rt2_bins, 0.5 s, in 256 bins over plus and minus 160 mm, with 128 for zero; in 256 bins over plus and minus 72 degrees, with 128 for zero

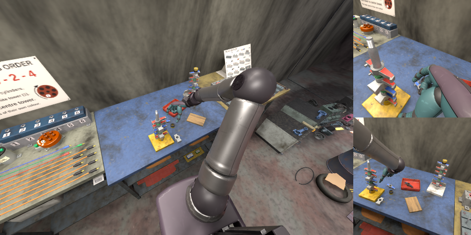R 528 -25 1045, -22 45 -86, 89 45 0, 50, tips 15 2 124, 16 91 125, 6 44 74, -10 40 66, -22 39 60. Base. Head -19 48. Camera 17 126 1639, 63 -22 -75, -33 -94 0

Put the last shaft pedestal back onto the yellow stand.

0 94 116 49 127 127 109 121 128 128 128 128 128 128 128 128 128 128 128 128 128 128 128 128 128 128 128 128
